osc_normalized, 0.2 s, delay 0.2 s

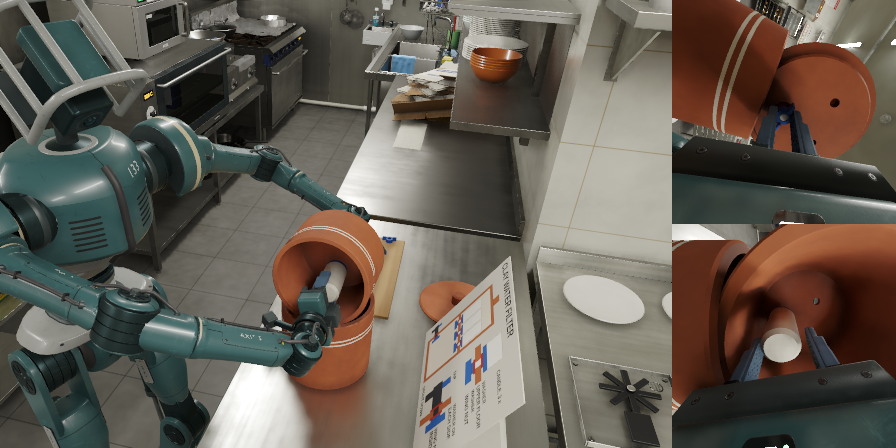R 473 219 222, -31 95 -6, -24 -2 97, 57. L 433 338 211, 31 -95 5, 17 11 98, 19. Base. Camera 923 -566 919, -42 75 -51, 86 51 4

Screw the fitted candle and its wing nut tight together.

[-0.001, -0.004, -0.002, 0.194, -0.631, 0.043, -0.07, 0.000, 0.000, 0.000, 0.000, 0.000, 0.000, 1.00, 0.000, 0.000, 0.000]
